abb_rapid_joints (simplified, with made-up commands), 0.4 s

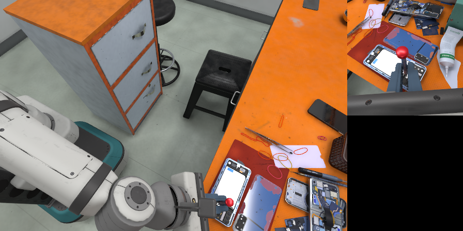R joints 91 30 83 51 32 -69, 138 -732 81, 40 -65 -64, -85 -53 0, 8. Torso joints 197. Camera 78 -651 516, 41 23 -88, 48 -88 -1
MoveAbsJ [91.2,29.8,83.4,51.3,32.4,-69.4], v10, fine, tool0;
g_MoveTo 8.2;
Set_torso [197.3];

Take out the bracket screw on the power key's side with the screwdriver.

MoveAbsJ [95.0,36.1,73.3,53.8,51.1,-83.1], v150, fine, tool0;
g_MoveTo 0.2;
